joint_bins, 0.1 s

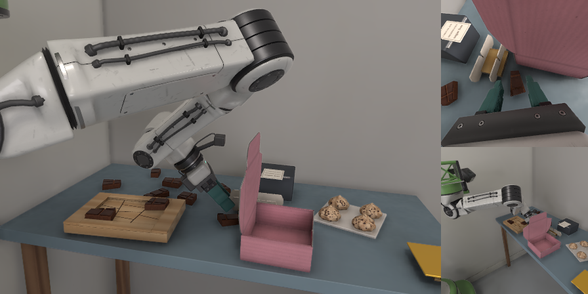R joints 52 105 -125 119 58 -84 -36, 838 -199 61, 23 -62 -75, -94 -35 0, 49. Torso joints 332. Camera 65 -319 402, 95 17 -26, 18 -98 3

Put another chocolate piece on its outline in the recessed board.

128 126 126 126 125 129 128 133 128
